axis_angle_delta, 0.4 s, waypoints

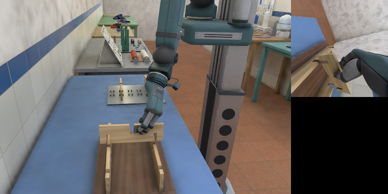R 308 522 142, 49 8 -87, -15 99 1, 5, tips 15 36 124, 21 56 125, 5 56 126. Base. Camera 294 1107 507, 1 -91 -41, -100 -1 2

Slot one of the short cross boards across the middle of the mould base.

position: 0.0 -0.1 -0.3; rotation: -0.26 -0.43 -0.87 0.2; gripper: 0.0; thumb: 0.1 1.7 -0.6; index: -0.1 -1.0 -0.4; middle: 0.0 -0.6 -0.3
base: 0.0 0.0 0.0
